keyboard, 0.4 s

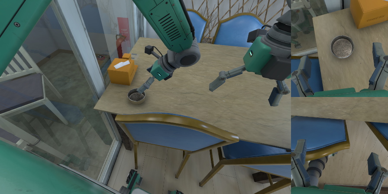R 242 228 207, 0 100 0, 93 0 -37, 116. L -8 344 403, -62 75 24, 30 -5 95, 116. Base. Camera 1239, 0 75 66, 100 0 0

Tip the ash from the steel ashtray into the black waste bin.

L> d1 f63 w3 k1 e8 j4
